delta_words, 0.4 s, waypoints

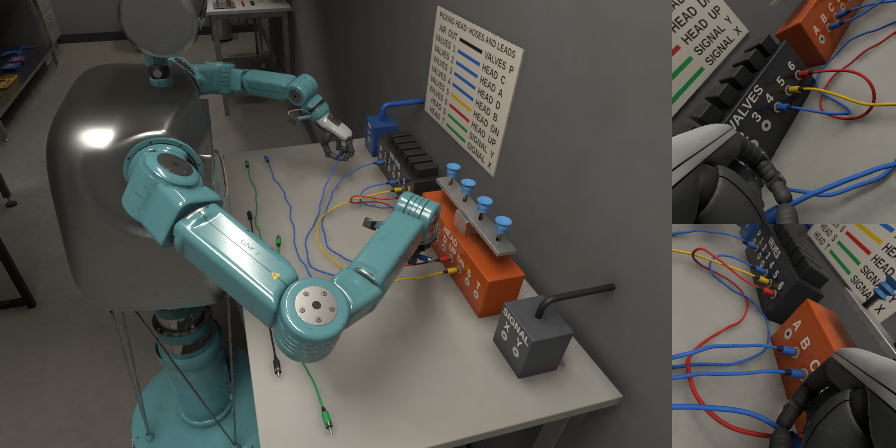R 175 655 753, 0 100 4, 47 -3 88, 0, tips 17 38 106, 19 53 108, 7 45 63. L 11 654 1180, 2 100 -3, -97 3 26, 0, tips 17 -38 106, 20 -53 108, 7 -45 63. Base. Camera 716, 0 60 80, 100 0 0

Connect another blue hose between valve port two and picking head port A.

R left 9 down 1 away 49 tipaway 1 ccw 12t501506497i501494496m500500500 L right 23 down 2 near 10 tipnear 1 cw 18 tipright 1t502489494i502512493m500500500 B500500500
